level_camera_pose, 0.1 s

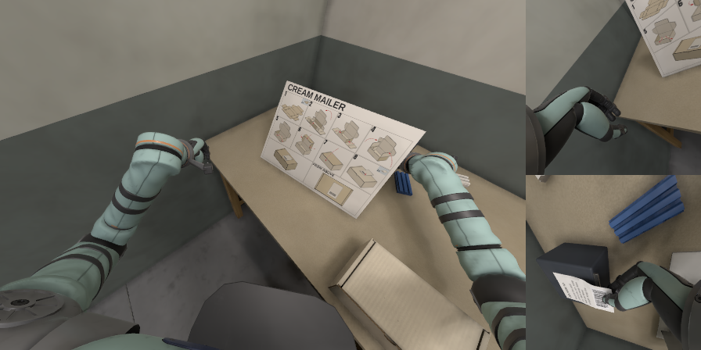R 460 470 465, 12 0 99, -12 99 1, 0, tips 13 34 104, 18 41 105, 4 43 105. L -184 390 350, 0 98 17, -2 17 -98, 17, tips 13 -25 105, 18 -54 105, 3 -54 105. Base. Head 10 44. Camera 551, -2 80 60, 100 3 0
R615618366512500599488599501000t500500500i500500500m500500500 L454597338500598517498517402017t500500500i500500500m500500500 B500500500 E500500

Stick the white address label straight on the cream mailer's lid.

R614611364512500599488599501000t502519492i498488494m500495497 L454597338500599517498517402017i500500501
